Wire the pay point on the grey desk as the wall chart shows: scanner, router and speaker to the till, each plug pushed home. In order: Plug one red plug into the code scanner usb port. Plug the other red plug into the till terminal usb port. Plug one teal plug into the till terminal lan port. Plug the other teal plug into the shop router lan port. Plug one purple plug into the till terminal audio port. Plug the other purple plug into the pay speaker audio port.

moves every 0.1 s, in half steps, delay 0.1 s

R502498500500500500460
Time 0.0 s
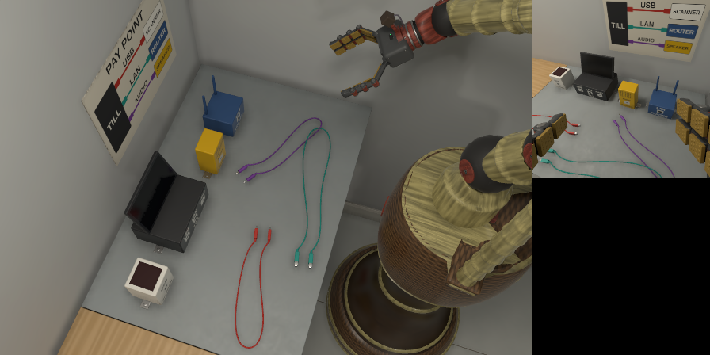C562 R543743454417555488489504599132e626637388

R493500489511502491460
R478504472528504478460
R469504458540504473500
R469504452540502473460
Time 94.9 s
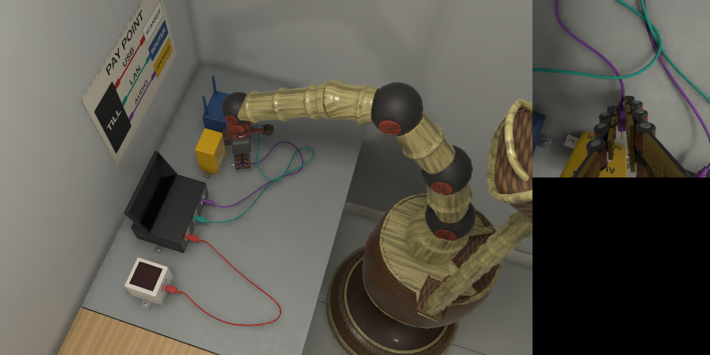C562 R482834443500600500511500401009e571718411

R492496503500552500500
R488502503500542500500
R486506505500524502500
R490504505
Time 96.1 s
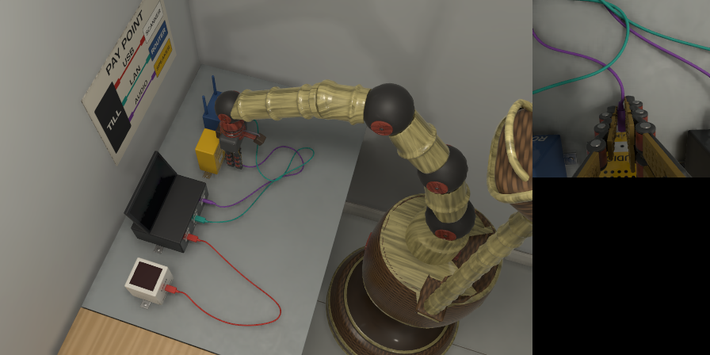C562 R476835445500600500471500404009e567721413

R492498505500500502500
R494496504
R496494504
R494494504
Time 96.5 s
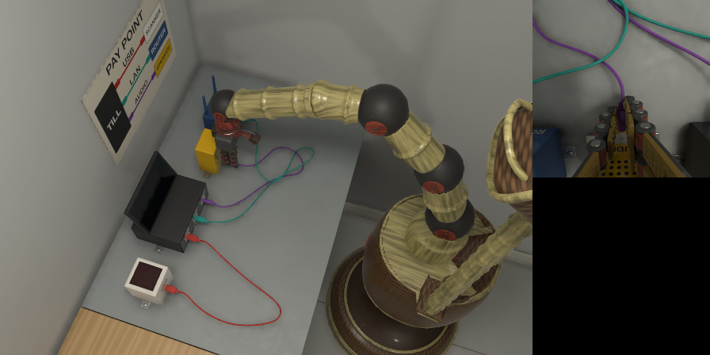C562 R474835446500600500471500404009e565722414

hold
R494494504
hold
hold
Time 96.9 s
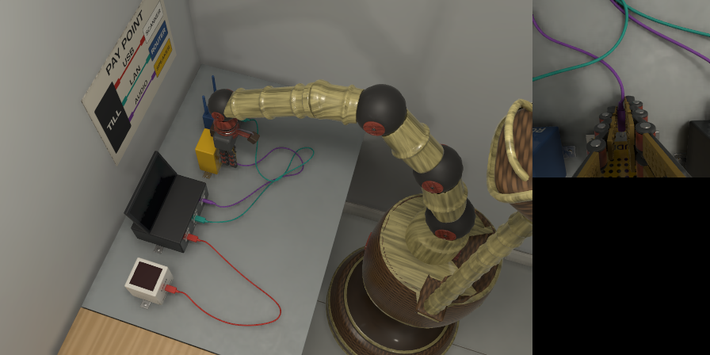C562 R473835446501600500471500404009e564723414

R492494503
R485496507
R483496507
R483496507
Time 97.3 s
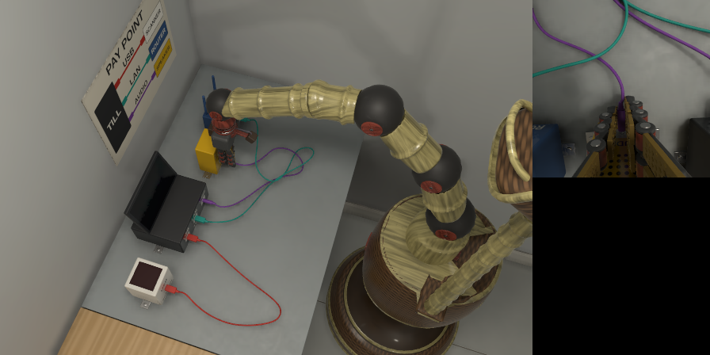C562 R472835446501600500471500404009e562724414

R483496507
hold
R496496502
R502496502
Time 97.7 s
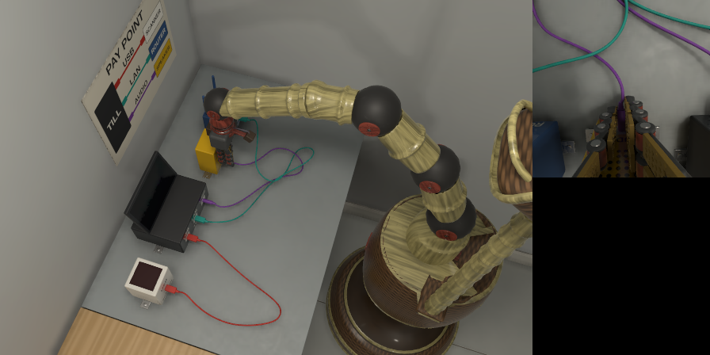C562 R470835447501600500471500404009e561725415

R502496500
hold
hold
R502496502500500500540
R502496502500500500540
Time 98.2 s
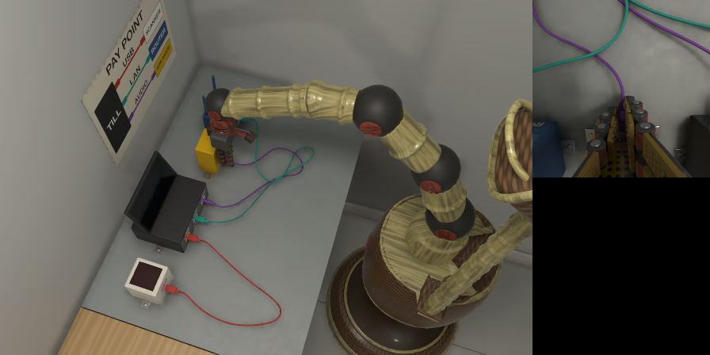C562 R471835447500600500471500404009e562724415

R502496502500500502540
R502496500500500502540
R502496500500500500540
R502496500500500500540
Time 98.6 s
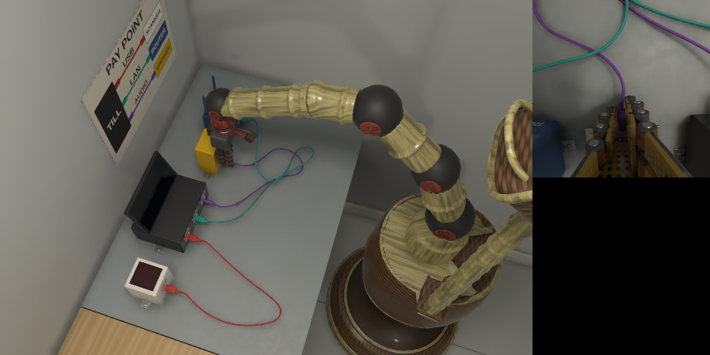C562 R470835447500600500471500404015e562724415

R502496500500500500540
R504496500500500502539
hold
R504496502500500500500
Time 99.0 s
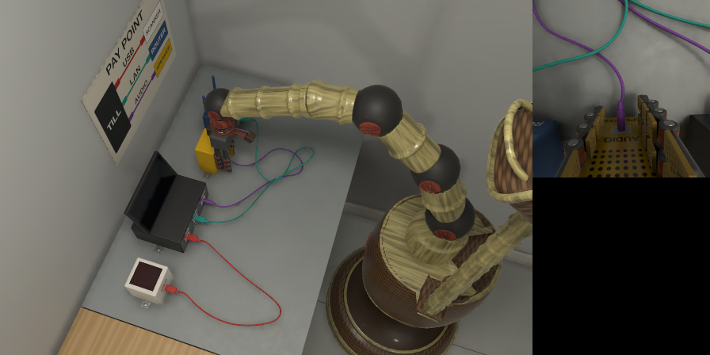C562 R470835446500600500471500404049e562724414

hold
hold
R506482498
R514454495500500502500
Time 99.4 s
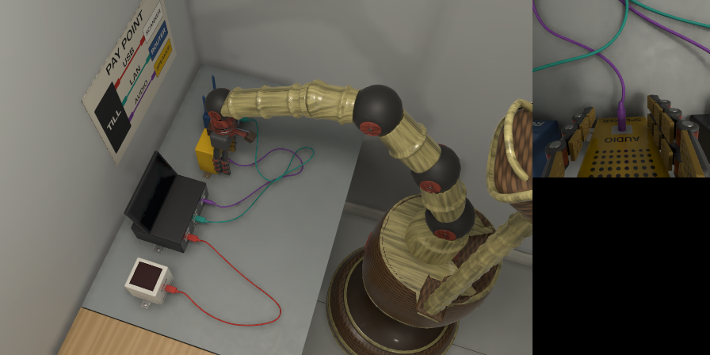C562 R470835447500600500471500404070e562724415

R523428488503500510500
R534414478506500523500
R540410471509500535500
R547410465511500541500
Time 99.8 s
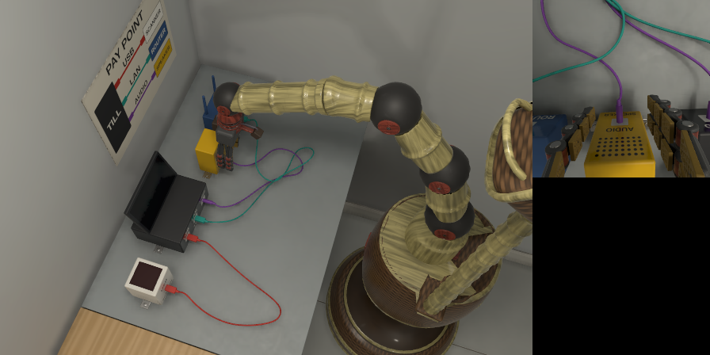C562 R474823444492600502471500404070e574716410

R549418460511500545500
R553426456511500547500
R555438456511500543500
R557448458509500535500
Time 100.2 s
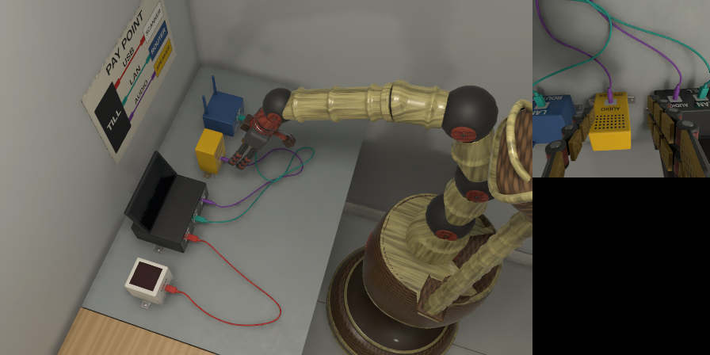C562 R484805435460591511471498404070e606705398

R551462466506500525500
R544476475503500516500
R531488484501500508500
hold
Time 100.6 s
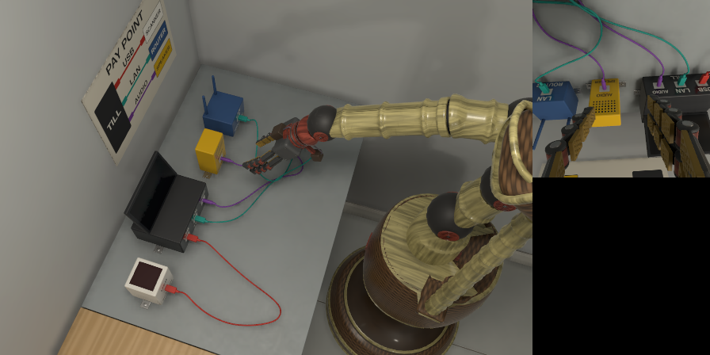C562 R495797428442580516471498404070e629703391

hold
R502496502498500500500
hold
hold
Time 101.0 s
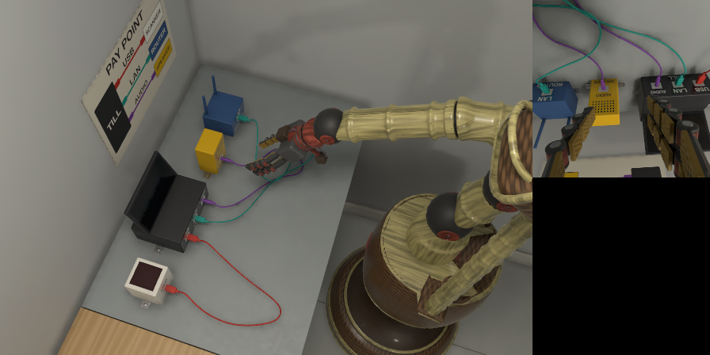C562 R496797427441579516471498404071e632704390

hold
hold
hold
hold
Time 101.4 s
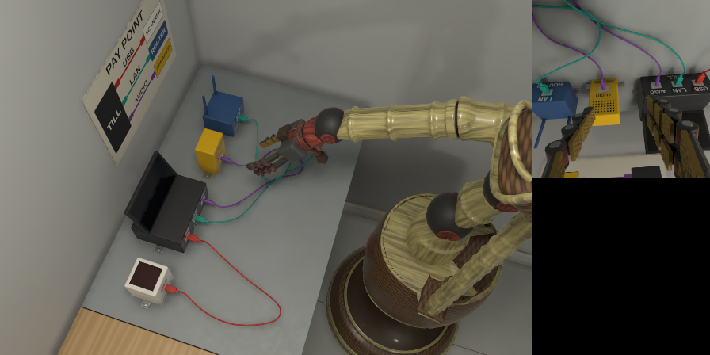C562 R497797427441579516471497404070e632704390

hold
hold
hold
hold
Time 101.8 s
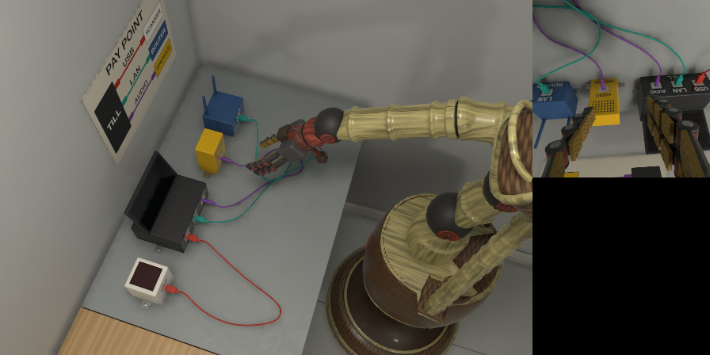C562 R497797427441579516471497404071e632704390

hold
hold
hold
hold
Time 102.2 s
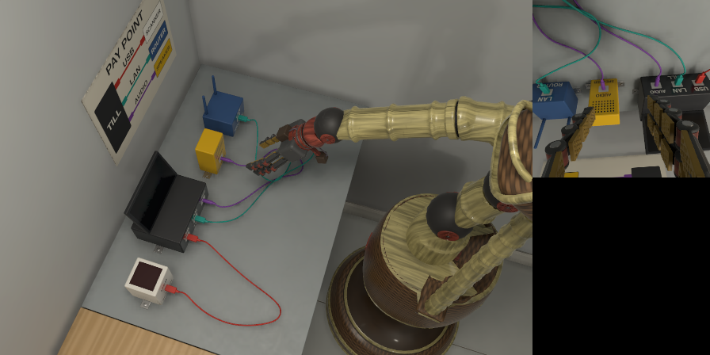C562 R497797427441579516471497404071e632704390

done
